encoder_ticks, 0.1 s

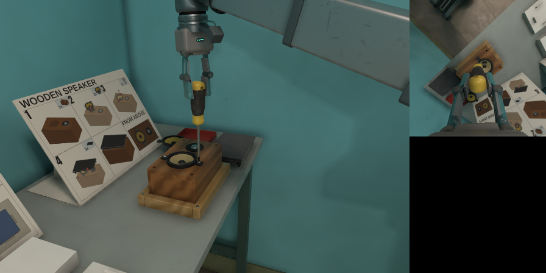R joints 27 104 157 155 1 -108 -169, 703 -330 290, -6 5 -100, 61 79 0, 32. Torso joints 620. Base. Camera 438 286 466, 34 -85 -40, -93 -37 -1
2356,3231,157,155,2056,815,124,32,620,0,0,2048

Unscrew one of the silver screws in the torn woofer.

2357,3234,157,155,2059,813,158,23,620,0,0,2048
